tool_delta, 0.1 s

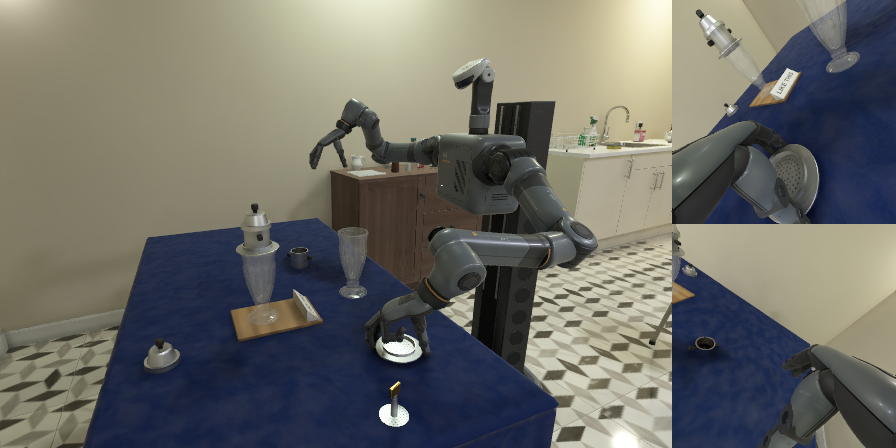R -28 182 1415, 0 100 0, -98 0 -19, 96, tips 17 -13 122, 29 106 124, 6 107 125, -18 107 121. L 125 464 684, -2 100 1, 95 2 -30, 93, tips 16 8 123, 28 -100 125, 6 -101 124, -13 -40 65. Base. Camera 1232, 0 28 96, 100 1 0

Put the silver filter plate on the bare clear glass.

R500500500 L504496465500500500485t500493502i500503501m500504500r500500497 B500500500
